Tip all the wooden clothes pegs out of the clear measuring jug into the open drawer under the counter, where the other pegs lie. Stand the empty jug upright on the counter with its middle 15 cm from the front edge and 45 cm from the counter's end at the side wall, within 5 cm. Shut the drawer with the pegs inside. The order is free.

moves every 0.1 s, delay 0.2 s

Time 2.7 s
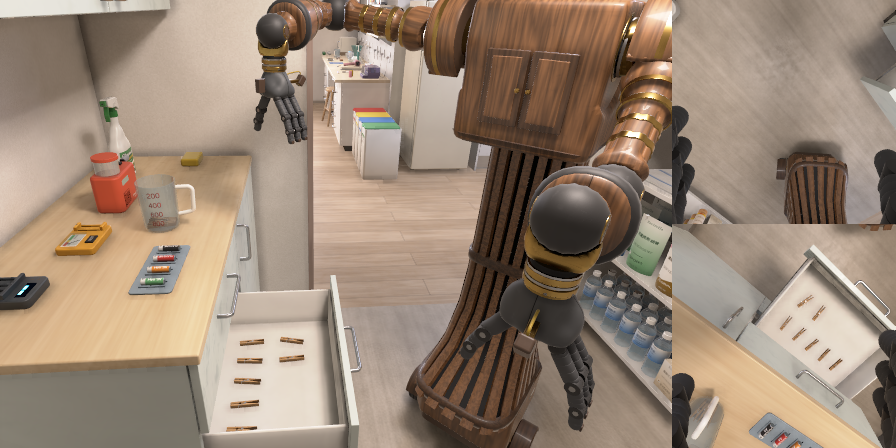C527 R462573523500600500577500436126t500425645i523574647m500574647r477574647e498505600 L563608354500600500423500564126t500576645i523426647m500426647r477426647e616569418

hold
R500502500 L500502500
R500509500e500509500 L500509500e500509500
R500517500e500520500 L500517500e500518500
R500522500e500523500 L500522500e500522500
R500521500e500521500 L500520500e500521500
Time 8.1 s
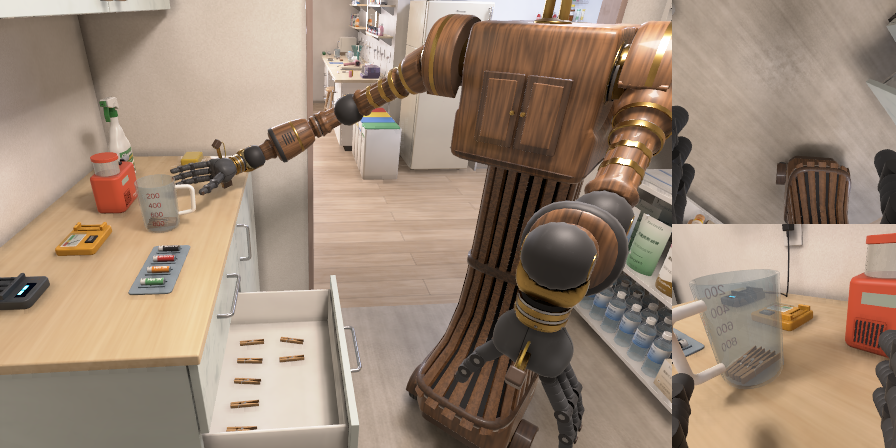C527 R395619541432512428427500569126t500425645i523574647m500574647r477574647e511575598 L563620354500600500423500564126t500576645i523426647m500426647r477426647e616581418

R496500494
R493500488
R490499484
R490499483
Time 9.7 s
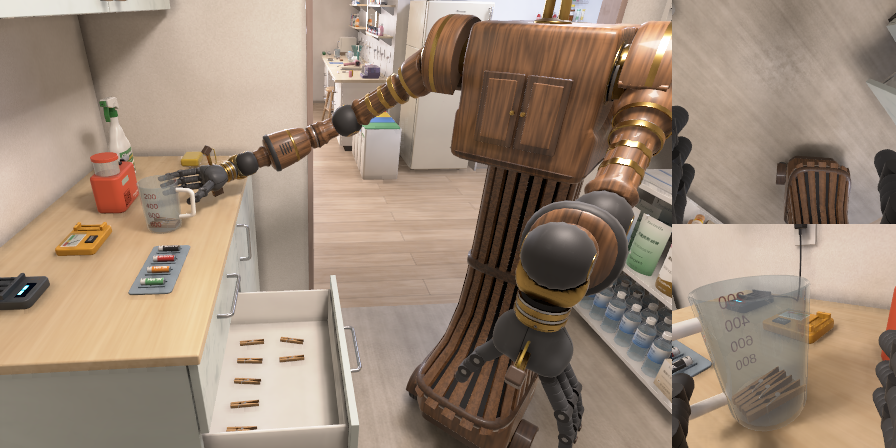C527 R392619523431512429428500569126t500425645i523574647m500574647r477574647e509582588 L563620354500600500423500564126t500576645i523426647m500426647r477426647e616581418

R500499491
R500499491
R501499490
R501500490
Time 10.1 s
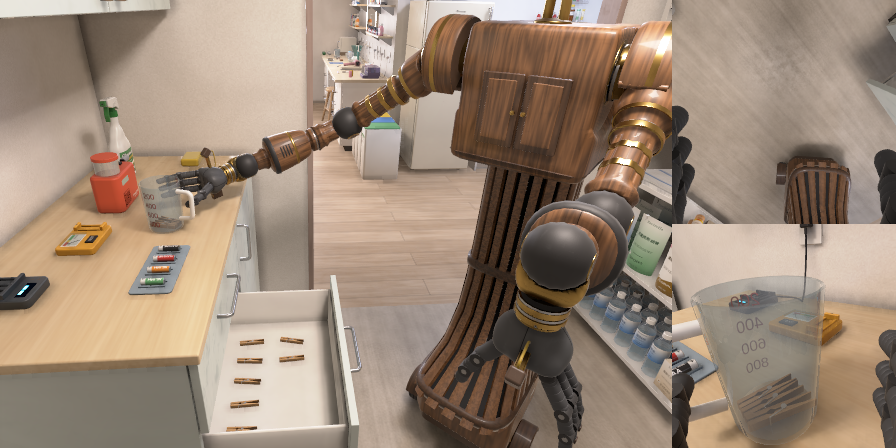C527 R392619519431512429428500569126t500425645i523574647m500574647r477574647e509584586 L563620354500600500423500564126t500576645i523426647m500426647r477426647e616581418

R500500491
R499499491
R499499490
R500500490
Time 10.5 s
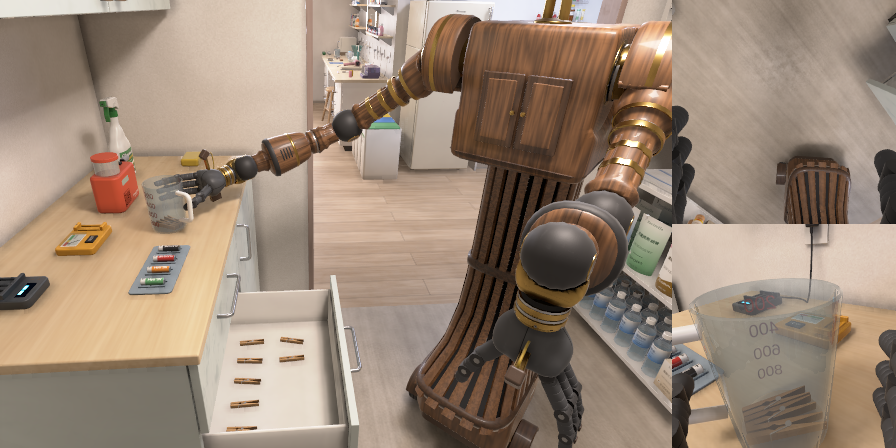C527 R392619515431512429428500569126t500425645i523574647m500574647r477574647e509585583 L563620354500600500423500564126t500576645i523426647m500426647r477426647e616581418

R500500491
R499499491
R500499490
R500500490
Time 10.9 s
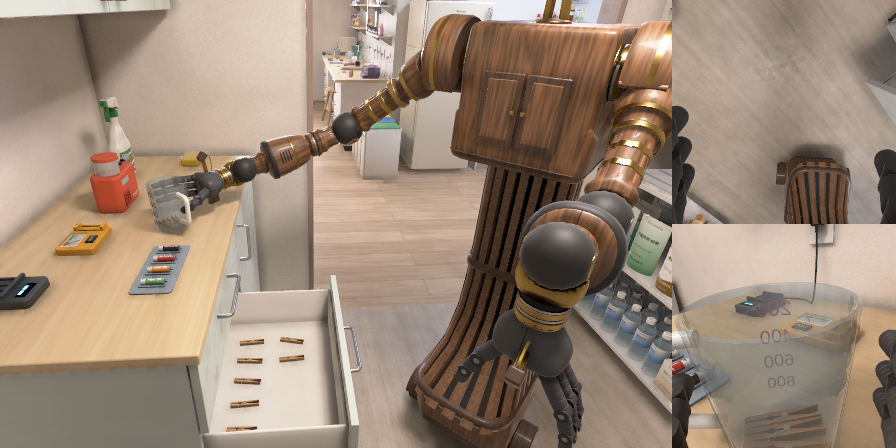C527 R392619511431512429428500569126t500425645i523574647m500574647r477574647e509587580 L563620354500600500423500564126t500576645i523426647m500426647r477426647e616581418

R500500490
R500499491
R501499491t500499500
R501499490
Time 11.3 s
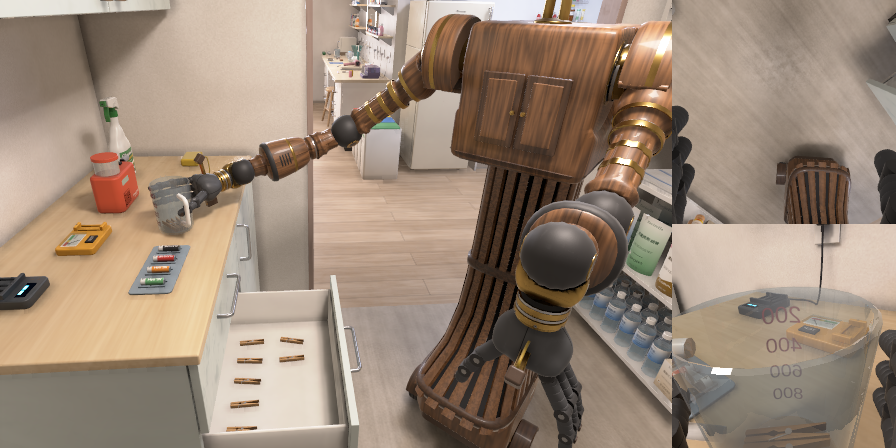C527 R391619507431512429428500569126t500425645i523574647m500574647r477574647e509588577 L563620354500600500423500564126t500576645i523426647m500426647r477426647e616581418

R502499490
R502500491
R502500492
R501500494
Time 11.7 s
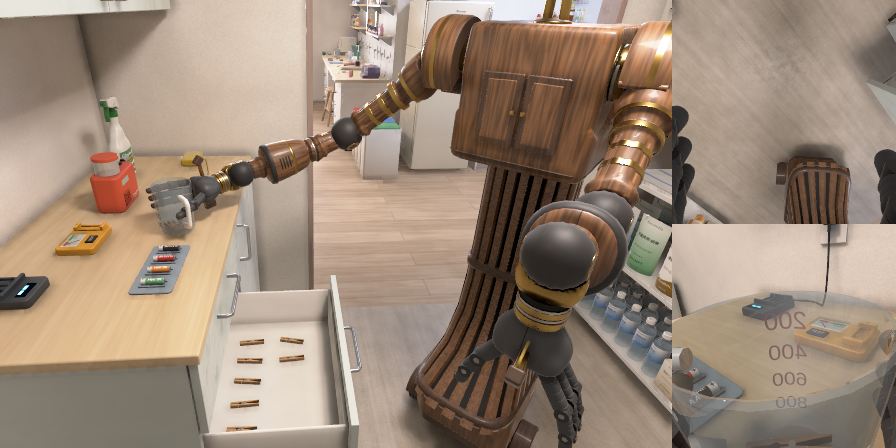C527 R392619502431512429428500569126t500424645i523574647m500574647r477574647e509589575 L563620354500600500423500564126t500576645i523426647m500426647r477426647e616581418

R501499496
Rt500500499
hold
Rt500500499
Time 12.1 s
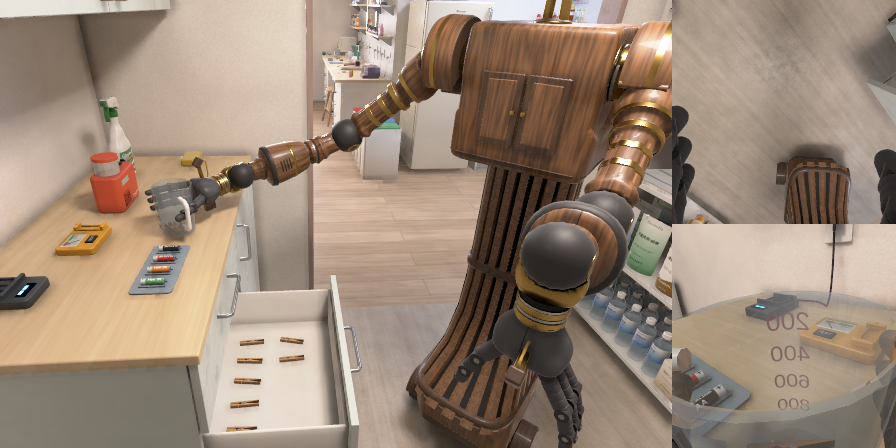C527 R392619499431512429428500569126t500424645i523574647m500574647r477574647e509590573 L563620354500600500423500564126t500576645i523426647m500426647r477426647e616581418

hold
hold
hold
hold
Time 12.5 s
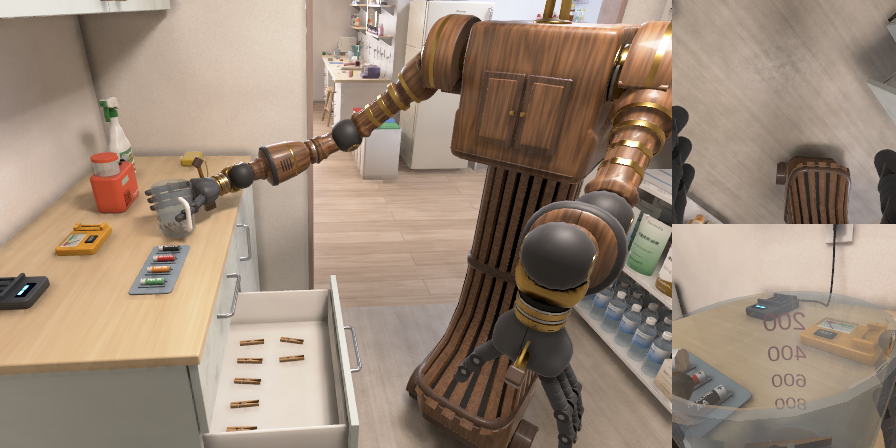C527 R392619499431512429428500569126t500425645i523574647m500574647r477574647e509590573 L563620354500600500423500564126t500576645i523426647m500426647r477426647e616581418

R501500499
Rt500499500
hold
R500499500
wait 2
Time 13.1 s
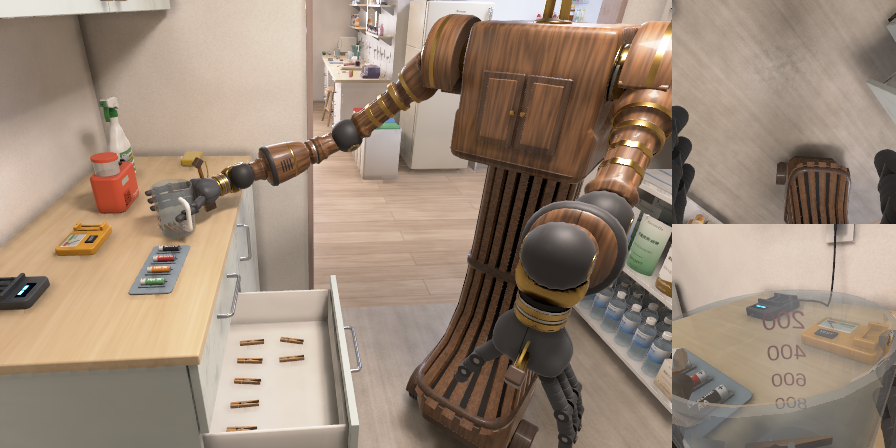C527 R393619499431512429428500569126t500424645i523574647m500574647r477574647e509590573 L563620354500600500423500564126t500576645i523426647m500426647r477426647e616581418

hold
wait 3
Rt500500501
hold
hold
